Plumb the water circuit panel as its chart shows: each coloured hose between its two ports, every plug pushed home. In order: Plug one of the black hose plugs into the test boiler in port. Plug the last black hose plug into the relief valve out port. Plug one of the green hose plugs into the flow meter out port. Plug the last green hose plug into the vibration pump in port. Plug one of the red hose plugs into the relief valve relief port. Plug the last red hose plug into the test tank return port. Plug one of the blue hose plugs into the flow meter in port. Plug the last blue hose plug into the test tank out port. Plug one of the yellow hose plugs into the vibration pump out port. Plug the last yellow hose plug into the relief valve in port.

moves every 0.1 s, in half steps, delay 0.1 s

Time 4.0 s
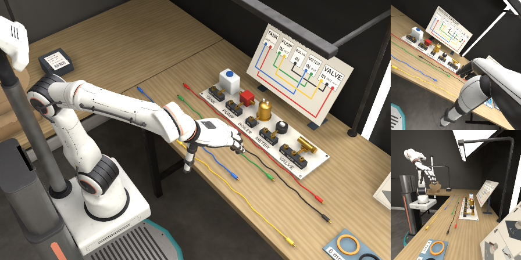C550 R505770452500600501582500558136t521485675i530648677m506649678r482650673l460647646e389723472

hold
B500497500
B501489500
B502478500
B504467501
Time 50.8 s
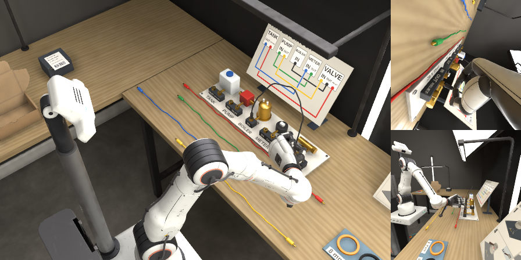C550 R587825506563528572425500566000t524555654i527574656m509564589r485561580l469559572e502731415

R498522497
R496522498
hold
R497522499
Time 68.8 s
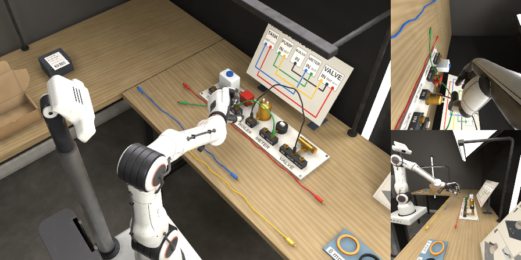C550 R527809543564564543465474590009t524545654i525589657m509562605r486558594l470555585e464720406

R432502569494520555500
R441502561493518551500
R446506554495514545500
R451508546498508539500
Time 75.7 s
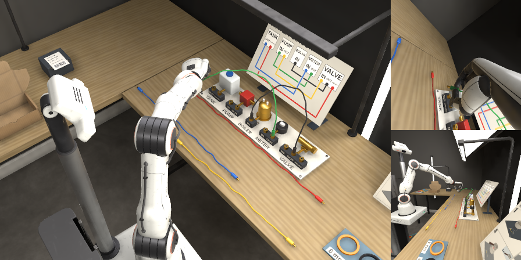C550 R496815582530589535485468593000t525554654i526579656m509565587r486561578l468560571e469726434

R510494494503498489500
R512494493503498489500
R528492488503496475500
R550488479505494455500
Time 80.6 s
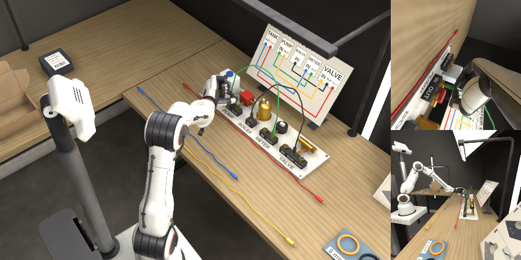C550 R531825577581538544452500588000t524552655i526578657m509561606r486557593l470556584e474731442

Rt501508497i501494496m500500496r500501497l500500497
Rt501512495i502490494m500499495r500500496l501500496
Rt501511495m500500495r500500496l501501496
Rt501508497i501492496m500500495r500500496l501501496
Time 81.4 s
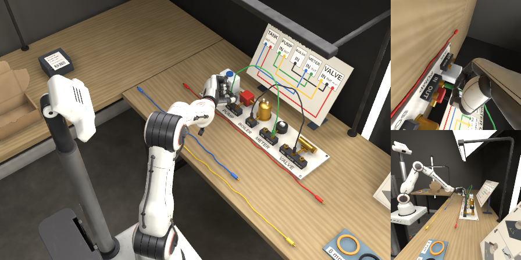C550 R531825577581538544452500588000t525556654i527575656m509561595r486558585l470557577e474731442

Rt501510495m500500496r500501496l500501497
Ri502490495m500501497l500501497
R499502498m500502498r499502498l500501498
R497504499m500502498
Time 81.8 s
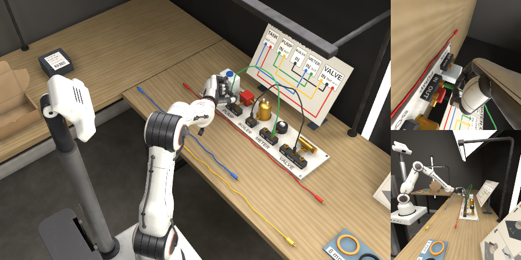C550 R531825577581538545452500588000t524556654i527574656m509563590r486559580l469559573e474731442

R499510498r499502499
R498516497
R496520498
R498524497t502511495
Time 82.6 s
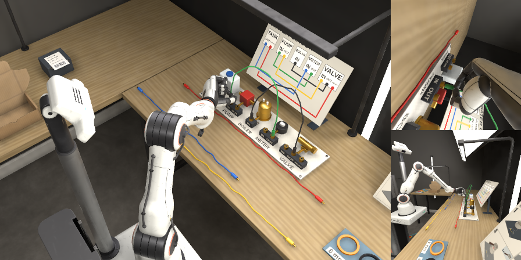C550 R531826577581537545452499588000t523556654i526575656m509564589r485560580l469559572e475732443

hold
hold
hold
R502516492
R504510491
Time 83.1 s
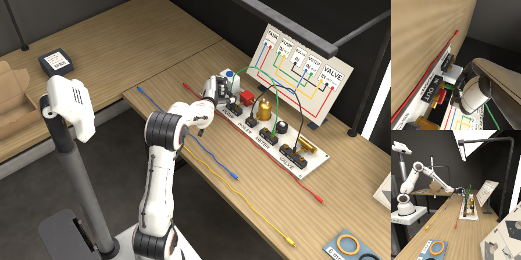C550 R531826577581537545452499588000t523556654i526575656m509564589r485560580l469559572e474731443

R505510490
R505512490
R505516492
R503520493
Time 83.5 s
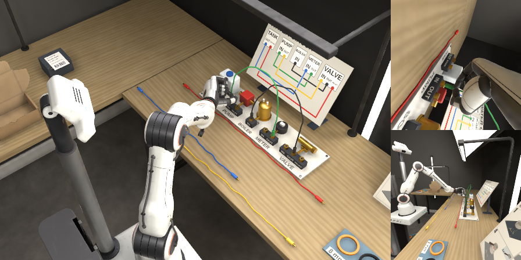C550 R531826576581538545452499588000t524557654i526575656m509564589r485560580l469559572e475731442

R501522495
R501524495
hold
hold
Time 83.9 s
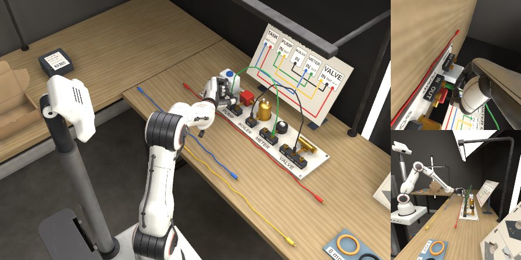C550 R532827576581538545452499588000t523557654i526575657m509564589r485560580l469559572e475732443

hold
R500508496i502489494
R498500497t502505496i501495496m500500503r500499502l501499502
R500500496500500500500t501496500i499505499m500499506r500499505l501498505
Rt501489500i499512500m499498513r500499509l502496508
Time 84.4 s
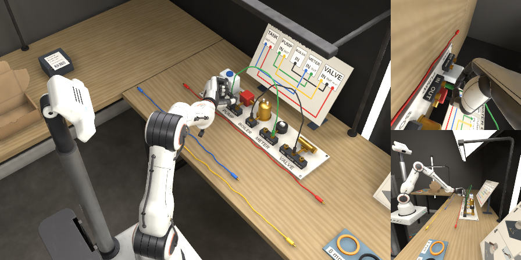C550 R531827576581538544452500588000t524556654i526575656m509563591r486560581l469559574e475731443

R501500497t501488501i499513501m500499507r500498506l501498509
Ri499509501m500500503r500500503l500499506
Rt500498500i499502500m500500503r500500503
Rm500500506r500500503l500500502
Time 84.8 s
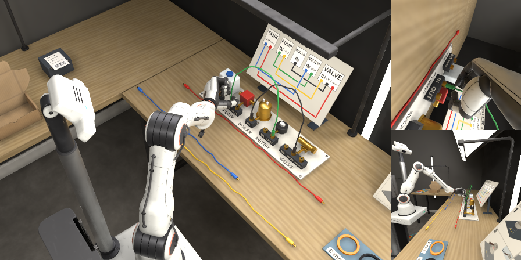C550 R532827576581538544452500588009t525545654i525589657m509562600r486558589l470556583e475731443

Rm500500503r500500503
Rm500500503r500499502l501500501
R491496494r500499502
R480492486498498501500
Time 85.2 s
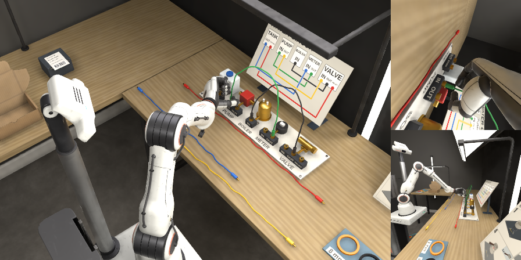C550 R532827576581538544452500588009t525545654i525589657m509561605r486558593l470555585e474731443

R463478478500496500500
R446460469503494501500
R450440456507490496500
R476422442514486489500
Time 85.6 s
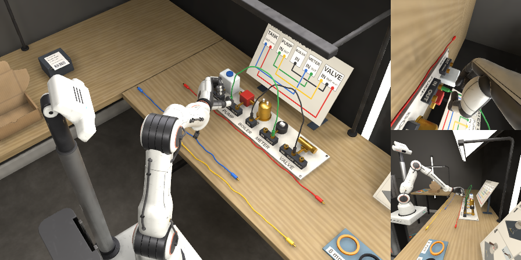C550 R522821571579537548448499586009t525545654i525589657m509561606r486557593l470555585e470726432

R515430425519486486500
R553456409518488487500
R575480400514488489500
R581490399514486492500
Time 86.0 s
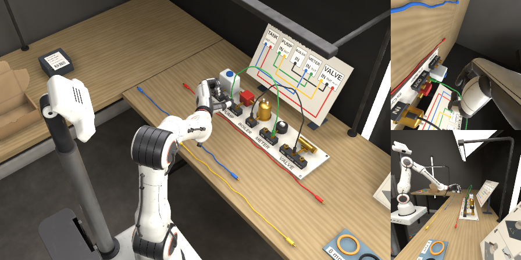C550 R525808557577524559440494580009t525545654i525589657m509561606r486557593l470555585e469722420

R578496406510482497500
R576500409504478500500
R575502412503476501500
R573502416497470502500
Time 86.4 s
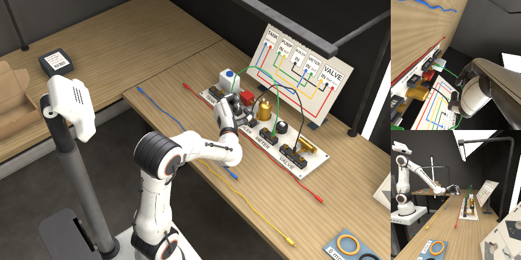C550 R543806535565517574426489567009t525545654i525589657m509561606r486557593l470555585e476722413

R573502420490466503500
R575502419482462501500
R575504419472454496500
R572504421463450490500
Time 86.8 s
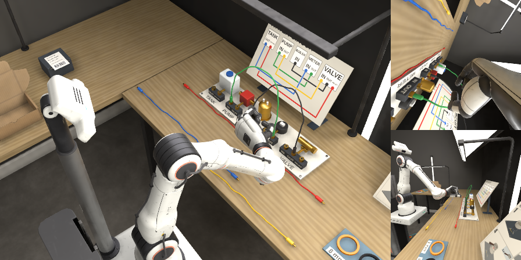C550 R557807519541524588410494543009t525545654i525589657m509561606r486557593l470555585e490726414

R567506426454452486500
R562506432447456483500
R556504438443462479500
R555504441439466476500
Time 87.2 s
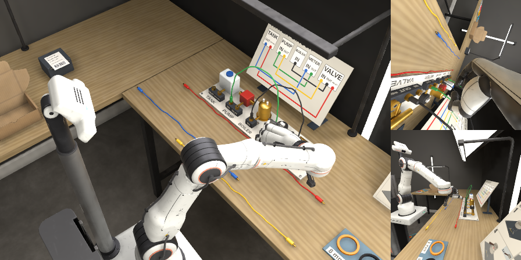C550 R570810503512551585401514505009t525545654i525589657m509561606r486557593l470555585e504732417

R552504443436470476500
R552506443433476475500
R552508443433482475500
R552512443433486475500
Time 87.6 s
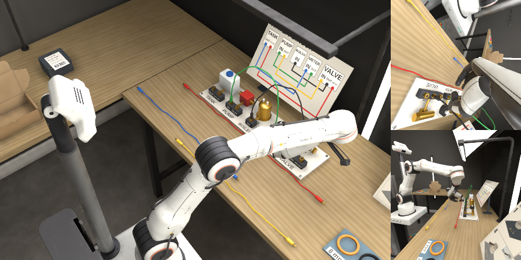C550 R581813489508583555408527473009t525545654i525589657m509561606r486557593l470555585e512739425

R553516442431490474500
R554522439429492475500
R554534439427494476500
R548550448429494480500
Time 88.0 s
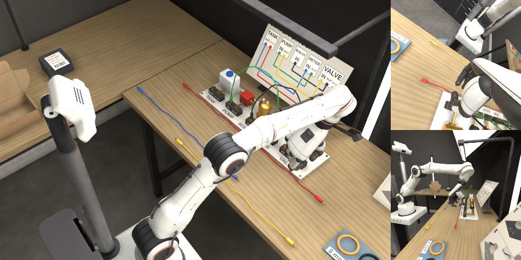C550 R594819474521597510416523451009t525545654i525589657m509561606r486557593l470555585e518750436

R531574470432490485500
R513582487443488490500
R502570496465492496500
R501544497486498499500
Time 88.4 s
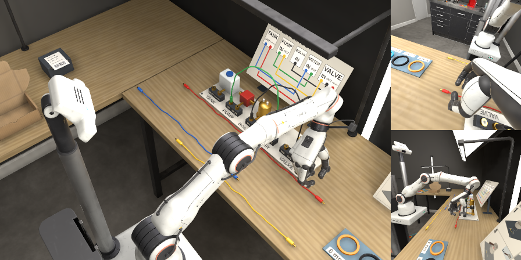C550 R600834466530590469421505438009t525545654i525589657m509561606r486557593l470555585e523764448

hold
R499502498
hold
hold
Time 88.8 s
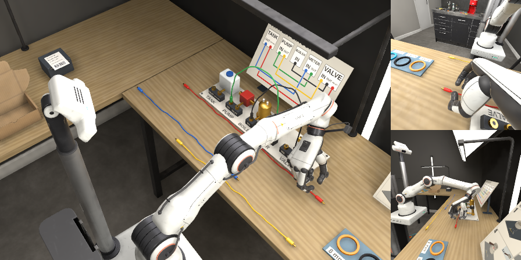C550 R600838466530589466422503438009t525545654i525589657m509561606r486557593l470555585e523765449

R503510486
R507520473499498498500
R509524469
R508520474
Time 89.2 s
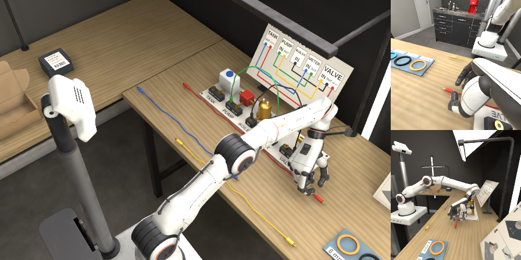C550 R601840463531589466422503438009t525545654i525589657m509561606r486557593l470555585e524765448

R505522481
R501524486
R500522493
R501518497
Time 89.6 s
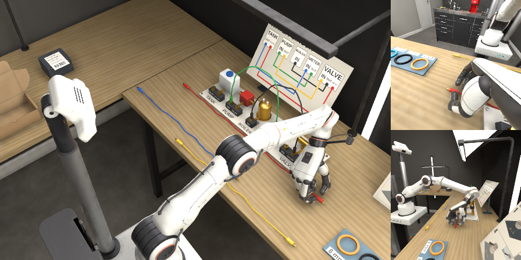C550 R603847459531589466422503438009t525545654i525589657m509561606r486557593l470555585e525765446

R497514499
R497510499
hold
hold
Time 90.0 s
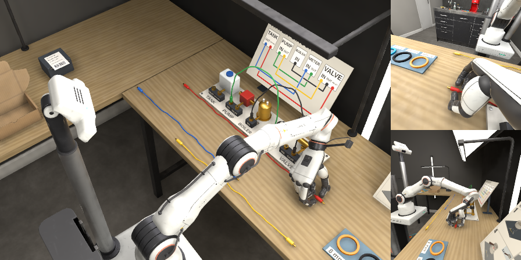C550 R603849458531589466422503437008t525545654i525588656m509561606r486557593l470555585e525765446

Rt500502500i500498501
Rt500505500i501496501
hold
Ri500496500
Rt500502500i500496500
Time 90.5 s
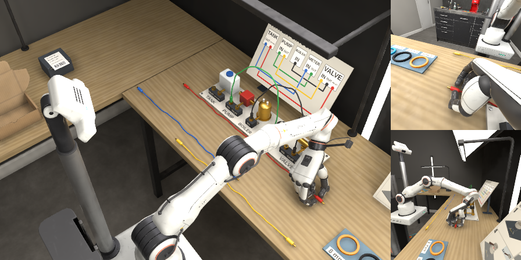C550 R603849459531589466422503437002t525549654i526585656m509561606r486557593l470555585e525765446

Rt500502500i500496501
Rt499503500i500496501
Rt499503500i499501501
Rt501507496i501493496m500500498r500500498l500500498
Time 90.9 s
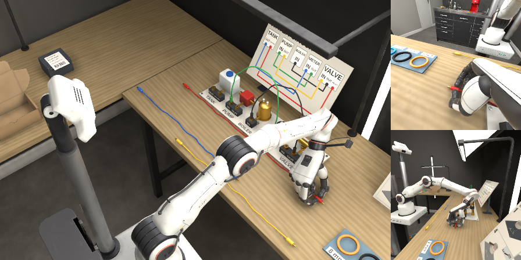C550 R603849459531589466422503437000t524551655i526581657m509561606r486557593l470555585e525765446

Rt502516491i503484490m500499495r500500496l501500496
Rt504523487i505477486r500500496
R499502498t503521488m500500495r500500496l501501496
Rt503522488i505477487m500500495r500500496l501501496
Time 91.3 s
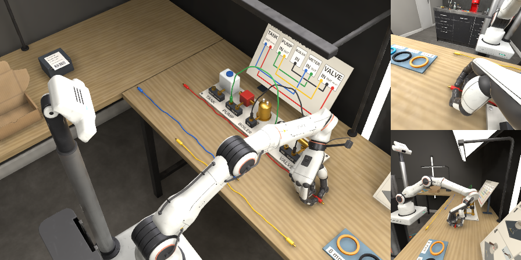C550 R603849459531589466422503437000t525554653i526580655m509561602r486557590l470556582e525765446

Rt503523488m500500495r500501496
Rm500500496r500501496l500501497
R499500498m500500496r500501496l500501497
R499486498501500497500m500500496r500501496l500501497
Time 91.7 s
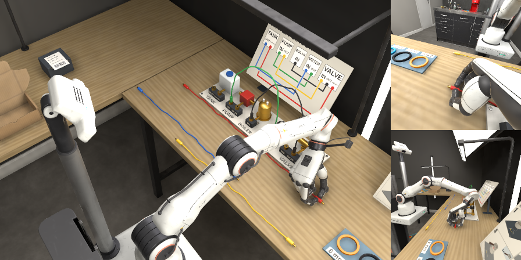C550 R603849459531589466422503437000t525554654i526579656m509561595r486558584l470557576e525765446

R499466498504500495500m500501496l500501497
R499438498518506496500t502519489i504481488m500501497r499501497l500501497
R498418497536512497500t501515492i503485491m500501497r499501497
R500412496554518500500t502516492i503484491m500502498r499502498l500501498
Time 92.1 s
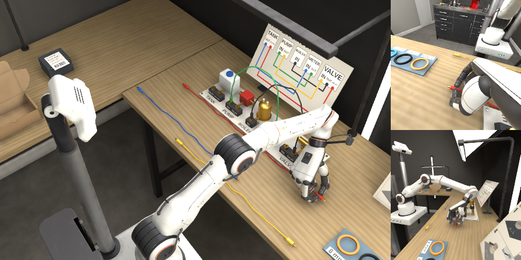C550 R603840459532591474420511440000t525554654i526579656m510562590r486559580l469559573e521756441

R498420497568522503500t502518490i504482489r500502499l500501499
R495426503575524504500t503521489i505480487r500502500
R491430512577522503500t503523487i505478485l500500501
R487436524575522504500
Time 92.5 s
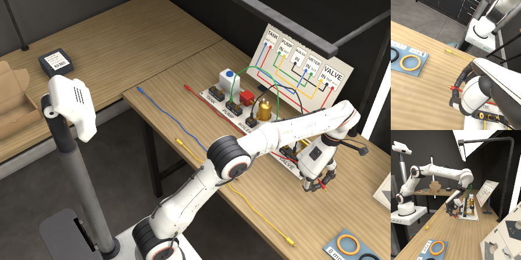C550 R602823462530594516412534466000t525554654i526579656m510564588r486561579l468560571e515741424

R480446533576522505500t503525487i505476485
R477458542576524505500l501500500
R475464551574526506500
R473472559572530507500
